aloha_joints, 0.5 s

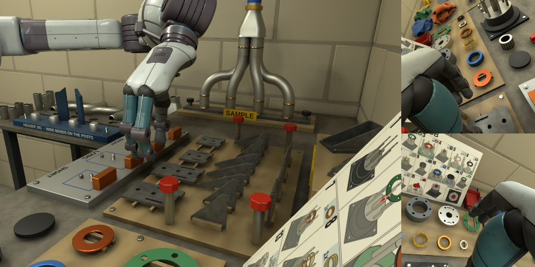R joints 136 43 -71 105 70 -100 65, 763 -152 321, 0 0 -100, 99 -15 0, 119, tips 21 -14 152, 30 130 154, 6 130 155. L joints -54 129 94 86 114 -66 -39, 816 213 114, -1 -1 -100, -33 94 -1, 50, tips 22 -23 153, 30 -93 154, 6 -93 154. Torso joints 324. Base. Camera 1161 -114 295, -56 76 -33, 80 60 2
[-0.934, 2.259, 1.649, 1.503, 1.988, -1.158, -0.673, 0.42, 0.022, -0.023, 0.153, 0.030, -0.093, 0.154, 0.006, -0.093, 0.154, 2.379, 0.747, -1.247, 1.825, 1.226, -1.743, 1.129, 1.00, 0.021, -0.014, 0.152, 0.030, 0.130, 0.154, 0.006, 0.130, 0.155, 0.324, 0.000, 0.000, 0.000]

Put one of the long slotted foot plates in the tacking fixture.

[-0.942, 2.362, 1.654, 1.500, 1.980, -1.153, -0.664, 0.42, 0.022, -0.023, 0.153, 0.030, -0.093, 0.154, 0.006, -0.093, 0.154, 2.390, 0.880, -1.239, 1.923, 1.251, -1.792, 1.174, 1.00, 0.021, -0.014, 0.152, 0.030, 0.130, 0.154, 0.006, 0.130, 0.155, 0.325, 0.016, -0.005, 0.089]
